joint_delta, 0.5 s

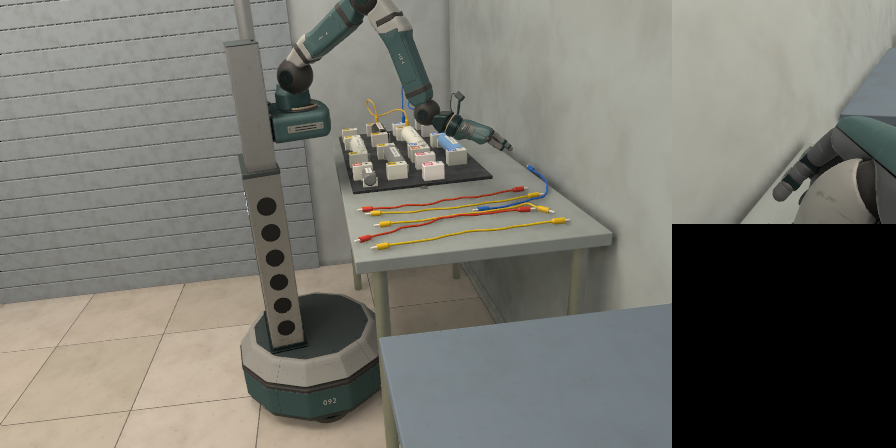R joints 41 47 113 -44 65, 569 -390 951, 82 2 -58, 5 -100 4, 13, tips 15 27 124, 16 67 125, 6 43 75. Torso joints 686. Base. Camera -169 -1700 1371, 16 91 -39, 97 -22 -10

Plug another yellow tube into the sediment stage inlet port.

R570629290596510500t500499500i500500501m500500500 B500500500
